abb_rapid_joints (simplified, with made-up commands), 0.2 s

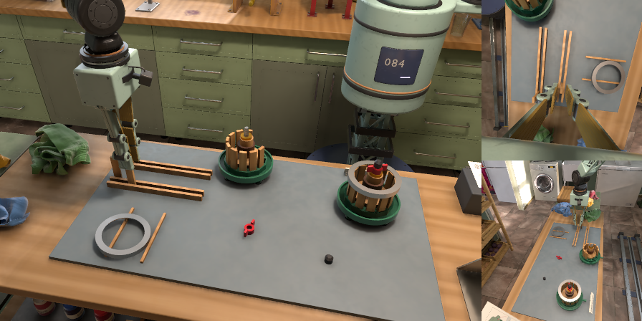R joints 46 61 77 1 43 47, 682 -666 109, -1 1 -100, 100 -6 -1, 22. Torso joints 149. Camera 1368 -293 687, -77 -12 -62, -17 99 1
MoveAbsJ [45.8,60.5,77.3,0.6,43.0,47.1], v10, fine, tool0;
g_MoveTo 22.0;
Set_torso [149.4];

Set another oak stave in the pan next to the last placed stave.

MoveAbsJ [45.7,61.2,78.4,0.4,40.3,47.2], v100, fine, tool0;
